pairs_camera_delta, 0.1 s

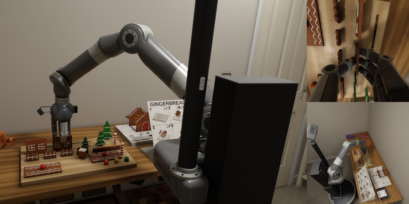R -420 163 1209, -12 93 35, -43 -36 82, 2, tips 0 -15 176, 30 10 178, 0 10 178, -30 10 178. Base. Camera 594, 7 -96 -26

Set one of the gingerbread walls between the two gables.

position x=+0 y=-7 z=-2 grip=-2 thumb thumb_x=+0 thumb_y=+12 thumb_z=-4 index index_x=+0 index_y=-6 index_z=-2 middle middle_x=+0 middle_y=-7 middle_z=-3 ring ring_x=+0 ring_y=-4 ring_z=-2 | base forward=+0 left=+0 turn_left=+0.0
